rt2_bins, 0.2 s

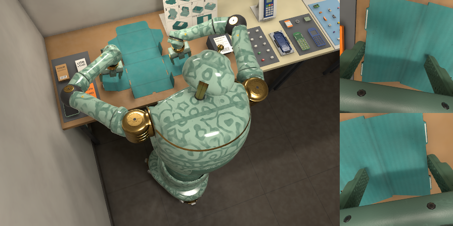R 500 -115 839, 0 -22 -98, -1 -98 22, 90. L 501 297 839, 0 22 -98, 1 -98 -22, 91. Base. Camera -214 252 2046, 32 -15 -93, -32 -95 4

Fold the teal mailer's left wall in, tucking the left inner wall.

0 128 141 144 145 128 127 52 128 115 144 111 128 127 51 128 128 128
